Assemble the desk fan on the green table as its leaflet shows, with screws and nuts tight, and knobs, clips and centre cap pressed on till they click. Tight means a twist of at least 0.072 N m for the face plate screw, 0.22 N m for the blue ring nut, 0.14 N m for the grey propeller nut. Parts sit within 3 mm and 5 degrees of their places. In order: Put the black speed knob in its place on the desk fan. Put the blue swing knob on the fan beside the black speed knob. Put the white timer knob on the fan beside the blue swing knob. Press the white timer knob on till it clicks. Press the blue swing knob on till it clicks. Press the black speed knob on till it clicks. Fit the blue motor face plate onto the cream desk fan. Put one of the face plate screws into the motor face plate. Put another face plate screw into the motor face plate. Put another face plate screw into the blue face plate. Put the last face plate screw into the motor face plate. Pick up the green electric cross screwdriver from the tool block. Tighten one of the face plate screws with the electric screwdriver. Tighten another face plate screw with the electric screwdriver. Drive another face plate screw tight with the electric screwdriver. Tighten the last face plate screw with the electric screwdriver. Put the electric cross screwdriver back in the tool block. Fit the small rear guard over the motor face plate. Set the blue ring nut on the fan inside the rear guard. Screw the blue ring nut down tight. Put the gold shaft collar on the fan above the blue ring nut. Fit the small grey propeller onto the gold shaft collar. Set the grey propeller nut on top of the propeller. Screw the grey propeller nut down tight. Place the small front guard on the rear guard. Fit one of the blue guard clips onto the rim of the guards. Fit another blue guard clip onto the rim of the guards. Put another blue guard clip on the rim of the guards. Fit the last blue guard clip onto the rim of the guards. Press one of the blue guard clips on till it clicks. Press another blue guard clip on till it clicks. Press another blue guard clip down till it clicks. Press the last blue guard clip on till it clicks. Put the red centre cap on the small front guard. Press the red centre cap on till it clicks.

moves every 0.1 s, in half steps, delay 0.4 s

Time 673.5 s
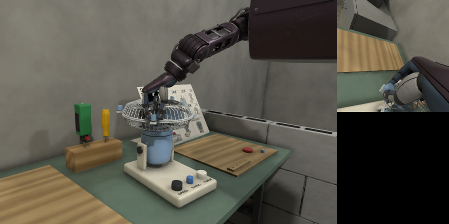C511 R497531402500600500400500494003t513530604i513552605m505538552r492536547l482535543e570463442

Rt500501500i500499500
Rt500498500i500502500
Rt500496500i500504500
Rt500491500i500507500m500500502r500500501l500500501
Ri500507500m500497504r500499504l501498502
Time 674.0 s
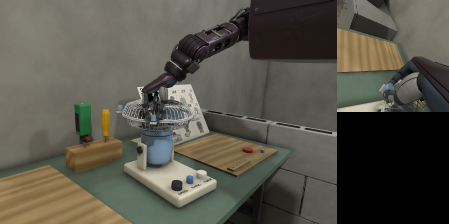C511 R497531402500600500400500493003t513529604i513552606m505538552r492536547l482535543e570463442

Rt500495500i500503500m500499507r500499503l500499504
Rm500499506r500499505l500499503
Rm500500505
Rm500500502r500500503l500500501
Ri500499500m500500502l500500501
